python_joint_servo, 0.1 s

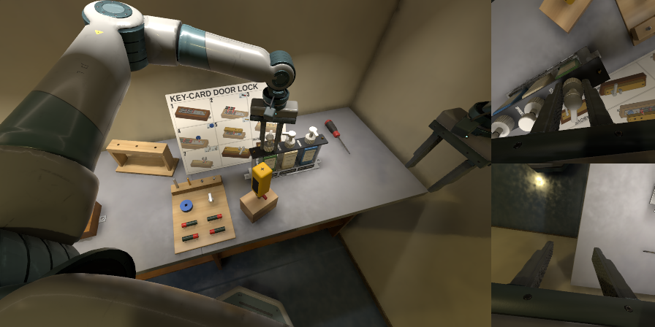R joints 89 55 -85 110 -89 94 -69, 569 -320 219, 0 0 -100, 84 55 0, 68. L joints 98 26 -108 99 95 -75 83, 607 100 155, 0 1 -100, -20 98 1, 33. Torso joints 761. Base. Camera 128 23 660, 59 20 -78, 31 -95 0
right.servo_j([1.558, 0.965, -1.486, 1.913, -1.555, 1.638, -1.205])
right.gripper.move(0.068)
left.servo_j([1.706, 0.449, -1.877, 1.723, 1.655, -1.314, 1.446])
left.gripper.move(0.033)
torso.move(0.761)
base.move(0.000, 0.000, 0.000)

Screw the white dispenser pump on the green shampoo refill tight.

right.servo_j([1.555, 0.965, -1.488, 1.913, -1.559, 1.634, -1.205])
left.servo_j([1.685, 0.452, -1.856, 1.721, 1.634, -1.329, 0.839])
left.gripper.move(0.024)
torso.move(0.764)
